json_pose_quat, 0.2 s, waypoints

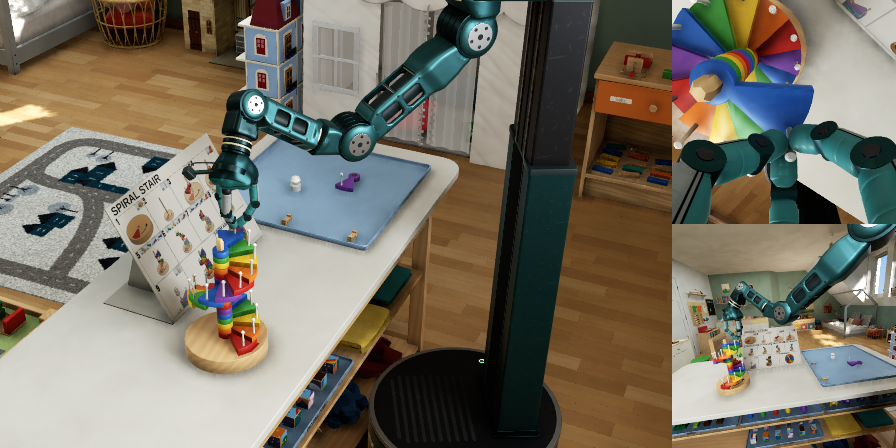R 584 273 289, 4 1 -100, -32 -95 -3, 2, tips 0 -6 152, 11 6 152, -8 5 152. Base. Camera 441 1986 1327, -3 -85 -52, -100 4 1
{"arm": {"position": [0.584, 0.273, 0.289], "rotation": [0.010, -0.987, 0.161, -0.019], "gripper": 0.002, "thumb": [0.000, -0.006, 0.152], "index": [0.011, 0.006, 0.152], "middle": [-0.008, 0.005, 0.152]}, "base": [0.000, 0.000, 0.000]}

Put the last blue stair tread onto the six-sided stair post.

{"arm": {"gripper": 0.017, "thumb": [0.000, -0.017, 0.152], "index": [0.018, 0.010, 0.152], "middle": [-0.016, 0.009, 0.152]}}
